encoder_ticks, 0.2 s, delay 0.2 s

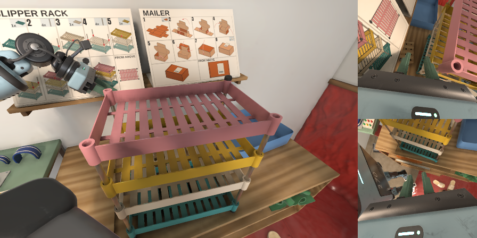R joints 99 48 -29 138 -65 96 20, 297 -147 459, 15 55 -82, 96 -27 0, 24. L joints 117 90 -77 103 -64 69 -29, 474 450 409, 53 -48 -70, -66 -75 0, 35. Torso joints 455. Base. Head 27 36. Camera 162 40 637, 72 37 -59, 45 -89 0
3177,2595,1717,3615,1309,3144,2274,24,3380,3075,1171,3214,1321,2829,1716,35,455,0,0,2048,2355,2457

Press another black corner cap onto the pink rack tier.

3182,2593,1717,3614,1310,3146,2275,24,3375,3199,1068,3320,1311,2743,1672,35,454,0,0,2048,2353,2458
